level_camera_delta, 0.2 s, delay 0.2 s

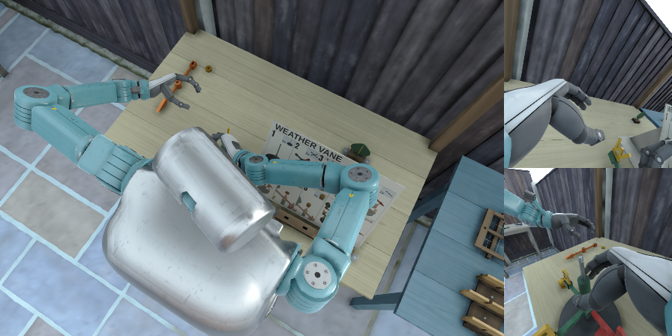R -145 1112 472, -71 70 1, 0 -2 100, 46, tips 15 16 125, 24 77 126, 6 77 125. L -209 1065 647, 83 38 -41, -44 0 -90, 56, tips 15 -11 124, 21 -82 126, 4 -83 125. Base. Camera 1266, -1 94 35, 100 1 0

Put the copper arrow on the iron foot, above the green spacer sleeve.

R523486500t500500500i500500500m500500500 L500500500500500500501t500500500i500499500m500500500 B500500500
